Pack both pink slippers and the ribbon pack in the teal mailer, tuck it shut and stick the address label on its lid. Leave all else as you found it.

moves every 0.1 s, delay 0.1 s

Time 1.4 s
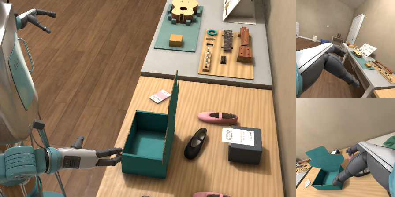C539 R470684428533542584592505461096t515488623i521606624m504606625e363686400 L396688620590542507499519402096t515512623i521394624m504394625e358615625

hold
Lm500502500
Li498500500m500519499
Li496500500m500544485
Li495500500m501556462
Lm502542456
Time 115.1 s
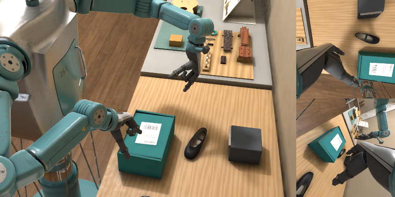C539 R493703452545588486530500595065t515491624i515598626m506544574e421661379 L532705530432562462449422464071t515512623i515395624m507457574e499654591

R507508526t500514500i500493499
R507509526500501500500t500513500i500492499
R507509526500501500500t500514500i500489500
R506509526t500514500i500488500
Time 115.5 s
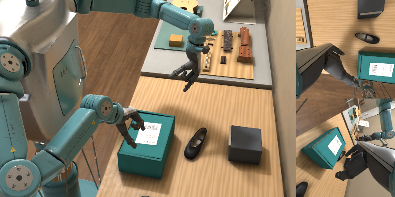C539 R496707463544588485531500595042t515509624i515587625m506544574e430671385 L532705530432562462449422464071t515512623i515395624m507457574e499654591

R506509526500501500500t500511500i500488500
R507509526t500509500i500488500
R507509526t501500500i500497500
R507509526500501499500t500498500i500499500
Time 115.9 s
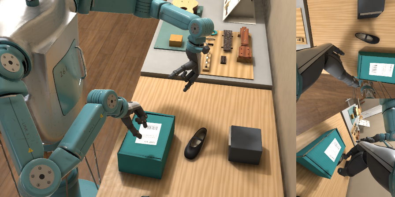C539 R499711474544589484532501595021t515522624i515572626m507544574e438679394 L532705530432562462449422464071t515512623i515395624m507457574e499654591

R506509525t500502500i500497500
R505509523i500494499
R505509521t500501500i500498500
R504508517t500501500i500498500
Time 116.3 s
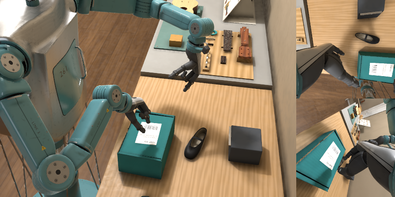C539 R501715484544588484533500594019t515523624i515569625m507544574e444686404 L532705530432562462449422464071t515512623i515395624m507457574e499654591

R502505510t501505499i501495499m500500499
Rt500502500i500499500m499500500
Ri500501500
Rt499501501i499500501m500500501
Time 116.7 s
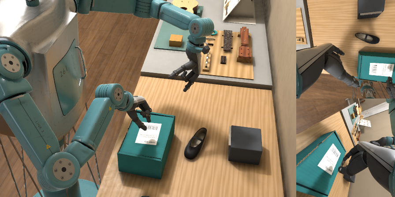C539 R502717488545588484533500594016t515525624i516568625m506544574e446688408 L532705530432562462449422464071t515512623i515395624m507457574e499654591

Rt500504500i500496500
Rt500505500
Rt500506500i500494500
Rt500505500
Rt500504500i500495500
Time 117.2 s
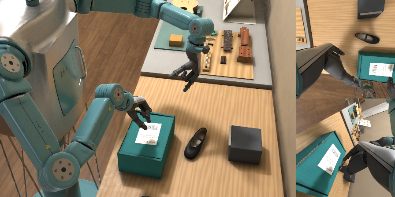C539 R502717488545588484533500594010t515529624i516564625m506544574e445688408 L532705530432562462449422464071t515512623i515395624m507457574e499654591

Rt500505500i501494500
Rt500505500
Rt500502499i500498499
Rt500506498i501494498m500500499
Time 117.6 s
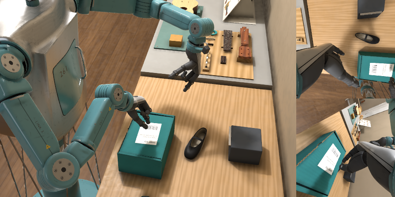C539 R502717488545588484533500594001t515535625i516558626m506544574e445688408 L532705530432562462449422464071t515512623i515395624m507457574e499654591

R500502500t500501500i500499500m499500500
R500512500i500501501m499500500
R500523500m500500501
R500527500
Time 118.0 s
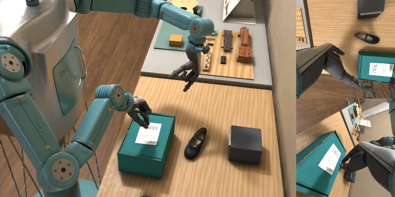C539 R502719488545588484533500594000t515537624i516555625m506544574e445688408 L532705530432562462449422464071t515512623i515395624m507457574e499654591

R500525500m501500500
R500521500
R500517500
R500512500
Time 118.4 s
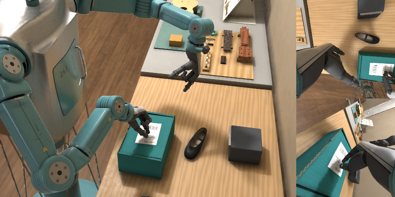C539 R502729488545588484533500594000t515537624i516556626m507544575e441692409 L532705530432562462449422464071t515512623i515395624m507457574e499654591

R500509500
hold
Rt501501500
R499502497
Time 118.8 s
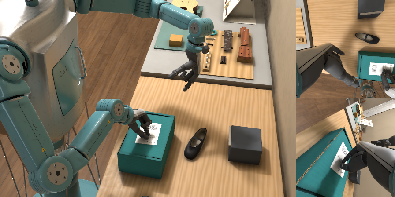C539 R502731488546588485533499594000t514537624i516555625m507544574e440692409 L532705530432563462449422464071t515512623i515395624m507457574e499654591

R499496495
R498494488i500502500
R498494483i500501500
R498501487i499500500
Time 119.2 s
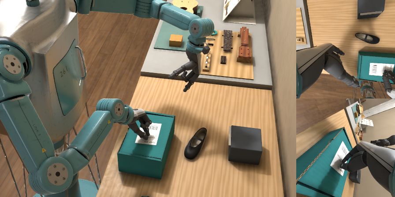C539 R502730486545588484533500594000t515538624i516557626m507544574e440691407 L532705530432562462449422464071t515512623i515395624m507457574e499654591

R499508495i500499500
R500511499
R500510500
R499510499
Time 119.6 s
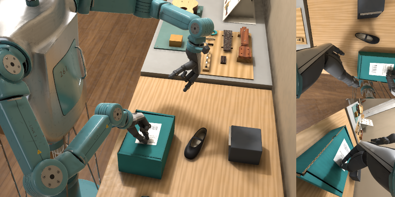C539 R501731482545588485533500594000t515538624i516556625m507544574e438690404 L532705530432562462449422464071t515512623i515395624m507457574e499654591

Re501500499
Ri500502501
R499508498
R499502498
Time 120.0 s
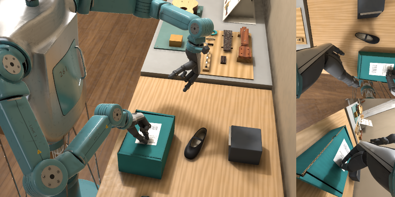C539 R501731483546587485533499594000t515537625i516555625m507544574e438690404 L532705530432562462449422464071t515512623i515395624m507457574e499654591

R499495498t500498500i499506501
R499486497t500492500i499512500
R499478495t500486500i499515500
R495475484t500483500i499516500
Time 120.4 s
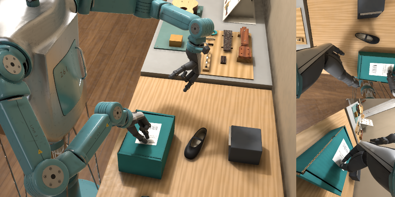C539 R501728482545588484533500594002t515535625i516560626m507544575e439689403 L532705530432562462449422464071t515512623i515395624m507457574e499654591

R493475472t500481500i500516500
R491475464t500481500i500516500
R489475462t500481500i500517500
R489474461t500481500i500518500
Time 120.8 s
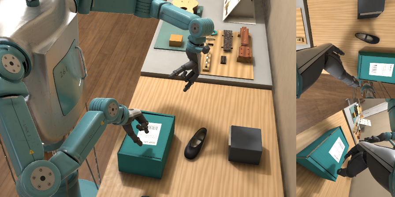C539 R498718472545588484533500594033t515514625i515581626m507544574e435681394 L532705530432562462449422464071t515512623i515395624m507457574e499654591

R489475461t500482499i500517499
R490476462t500486498i500513497
R491478465
R493483473
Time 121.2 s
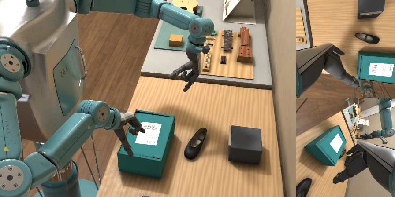C539 R494707455545588484533500594066t515492624i515601625m507544574e425666381 L532705530432562462449422464071t515512623i515395624m507457574e499654591

R495488482
R498494491
hold
hold
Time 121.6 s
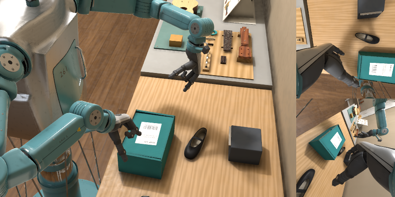C539 R491702447545588484533500594069t515488623i515601625m507544574e418657377 L532705530432562462449422464071t515512623i515395624m507457574e499654591

hold
hold
hold
hold
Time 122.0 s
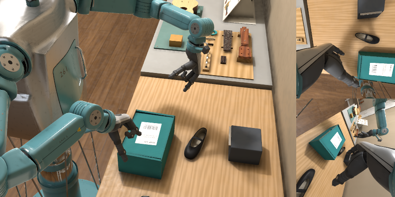C539 R492702447545588484533500594069t515488623i515601625m507544574e418657377 L532705530432562462449422464071t515512623i515395624m507457574e499654591

hold
hold
hold
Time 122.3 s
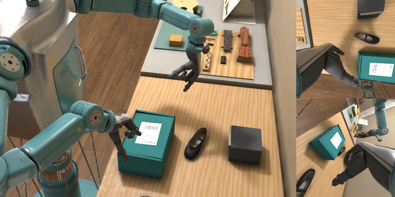C539 R492702447545588484533500594069t515488623i515601625m507544574e418657377 L532705530432562462449422464071t515512623i515395624m507457574e499654591

hold
hold
hold
hold
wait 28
done
